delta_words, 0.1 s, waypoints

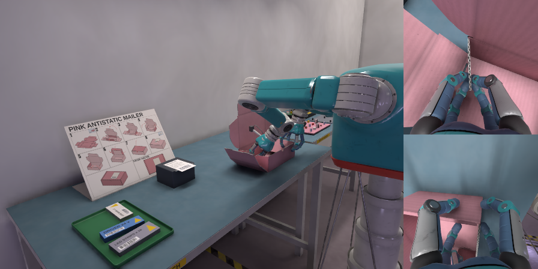R 408 431 1244, -21 98 7, 2 7 -100, 55, tips 0 -35 122, 31 0 122, 0 33 122, -34 0 122. L 208 443 1158, -57 79 24, -25 -44 86, 1, tips 0 6 122, 10 0 124, 0 -9 122, -7 0 122. Base. Camera 1282, -1 27 96, 100 5 0

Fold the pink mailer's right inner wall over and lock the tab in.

R right 1 down 20 away 1 tipaway 5 cw 2 tipright 14 close 2t500500500i498500499m500498500r503500500 L left 1 down 4 tipnear 1 tipright 1 close 1t498489494i489498495m495519488r517499489 B500500500
